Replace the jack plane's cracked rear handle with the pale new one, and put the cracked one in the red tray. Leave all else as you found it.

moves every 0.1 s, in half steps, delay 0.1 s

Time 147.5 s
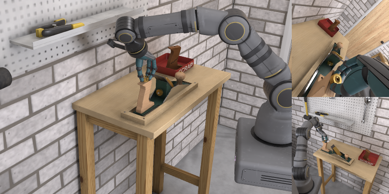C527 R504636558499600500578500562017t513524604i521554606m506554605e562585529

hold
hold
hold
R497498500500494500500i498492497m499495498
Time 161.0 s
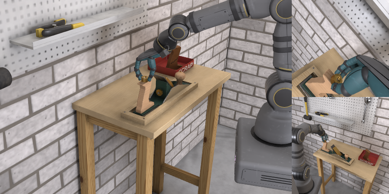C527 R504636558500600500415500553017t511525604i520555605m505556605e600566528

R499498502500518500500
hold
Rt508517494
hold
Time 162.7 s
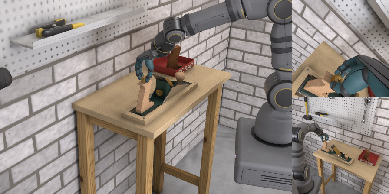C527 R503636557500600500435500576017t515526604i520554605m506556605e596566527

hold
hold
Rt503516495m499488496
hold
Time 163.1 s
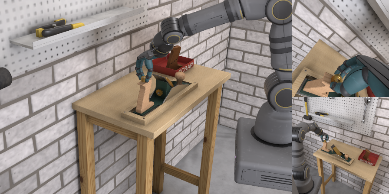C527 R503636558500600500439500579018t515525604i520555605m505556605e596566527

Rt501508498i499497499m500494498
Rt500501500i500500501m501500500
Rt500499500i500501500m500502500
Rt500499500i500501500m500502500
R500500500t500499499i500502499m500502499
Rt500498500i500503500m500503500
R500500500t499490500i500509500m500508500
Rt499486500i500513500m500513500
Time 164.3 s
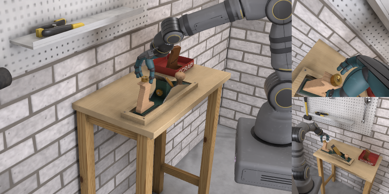C527 R504636558500600500439500580049t513508604i520571605m506570605e596566527

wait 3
R499498502
R499490502
R499478502
R503458500
R507440498
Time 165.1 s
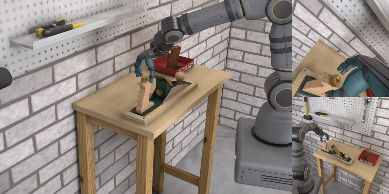C527 R504634558500600500439500579049t513508604i520571605m506570605e597566527

R516428492500512500500
R527426483498530499500
R537432477498546499500
R542440474500552500500
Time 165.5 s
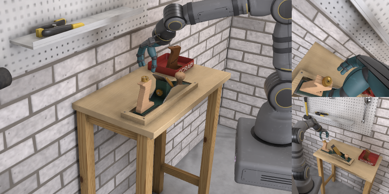C527 R507622556500600500447500585049t513508604i520571605m506570605e601565526

R539450477500546500500
R531462481500536500500
R521476488501522498500
R512488494501512498500
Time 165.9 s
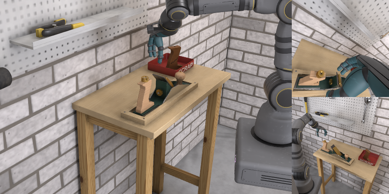C527 R513614552499600500470500596049t513508604i520571605m506570605e602565525

R504496498
hold
hold
hold
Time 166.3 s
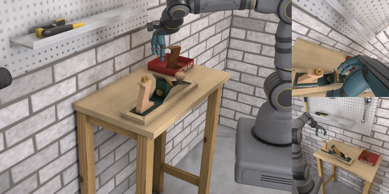C527 R514613551500600500474500596049t513508604i520571605m506570605e602565525

hold
R498500503
R498502503
hold
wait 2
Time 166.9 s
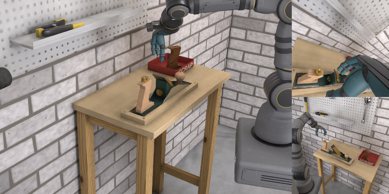C527 R514614551500600500474500596049t513508604i520571605m506570605e602565525

hold
hold
hold
hold
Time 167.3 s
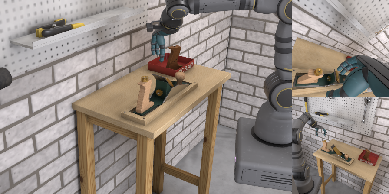C527 R514614551500600500474500596049t513508604i520571605m506570605e602565525

hold
hold
hold
hold
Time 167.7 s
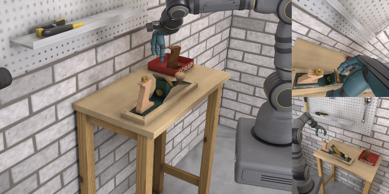C527 R514614551500600500474500596049t513508604i520571605m506570605e602565525

done
